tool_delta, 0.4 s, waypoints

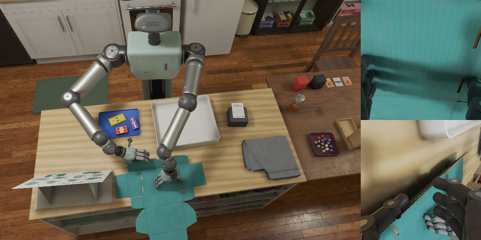R -145 1519 592, 75 66 -1, 66 -75 -1, 34, tips 0 -27 145, 23 25 146, 0 25 146, -23 25 146. L 2 1566 472, 0 99 -12, 99 2 16, 126, tips 0 76 145, 23 -75 146, 0 -74 147, -23 -74 147. Base. Camera 1584, 4 87 49, 100 -4 0

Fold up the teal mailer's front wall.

R448520502514507492499t500501500i500500500m500500500r500500500 L508500524498500502492t500495502i500513505m500500500 B500500500
